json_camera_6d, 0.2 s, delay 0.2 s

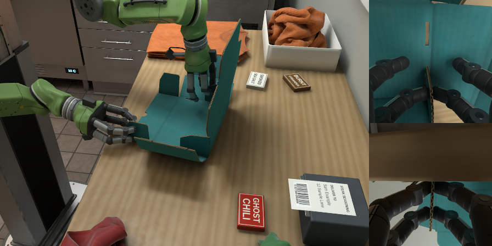R -131 22 895, 93 35 -11, 32 -59 74, 0, tips 19 -3 145, 18 9 145, -18 6 146, -18 -6 146. L 58 -93 1028, 18 71 68, 29 -70 65, 50, tips 19 33 147, 18 -33 147, -18 -7 139, -18 7 140. Base. Camera 613, 0 -78 -63
{"right": {"position": [-0.131, 0.022, 0.895], "rotation": [-0.192, 0.724, 0.662, 0.316, -0.593, 0.741], "gripper": 0.000, "thumb": [0.019, -0.003, 0.145], "index": [0.018, 0.009, 0.145], "middle": [-0.018, 0.006, 0.146], "ring": [-0.018, -0.006, 0.146]}, "left": {"position": [0.058, -0.093, 1.028], "rotation": [-0.939, -0.080, 0.335, 0.292, -0.700, 0.652], "gripper": 0.050, "thumb": [0.019, 0.033, 0.147], "index": [0.018, -0.033, 0.147], "middle": [-0.018, -0.007, 0.139], "ring": [-0.018, 0.007, 0.140]}, "base": [0.000, 0.000, 0.000]}

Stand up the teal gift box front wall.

{"right": {"position": [-0.128, 0.020, 0.893], "rotation": [-0.271, 0.693, 0.668, 0.316, -0.591, 0.742], "gripper": 0.000, "thumb": [0.019, 0.020, 0.130], "index": [0.018, -0.025, 0.123], "middle": [-0.018, -0.030, 0.121], "ring": [-0.018, 0.030, 0.121]}, "left": {"position": [0.058, -0.092, 1.029], "rotation": [-0.939, -0.084, 0.333, 0.294, -0.699, 0.652], "gripper": 0.050, "thumb": [0.019, 0.033, 0.147], "index": [0.018, -0.033, 0.147], "middle": [-0.018, 0.004, 0.134], "ring": [-0.018, -0.006, 0.134]}, "base": [0.000, 0.000, 0.000]}
